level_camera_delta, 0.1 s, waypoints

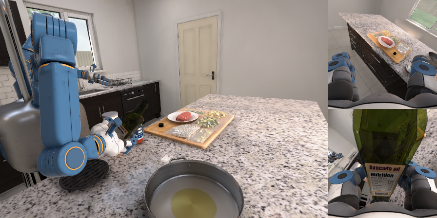R -157 224 506, 33 16 93, 64 68 -35, 48, tips 0 -35 115, 15 36 117, -16 36 117. L -414 100 1133, 95 32 5, 16 -33 -93, 115, tips 0 72 116, 15 -71 117, -15 -71 117. Camera 420, -2 29 96, 100 7 0

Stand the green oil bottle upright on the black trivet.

R462492509490486481486t500522490i500480493m500480493 L499500500
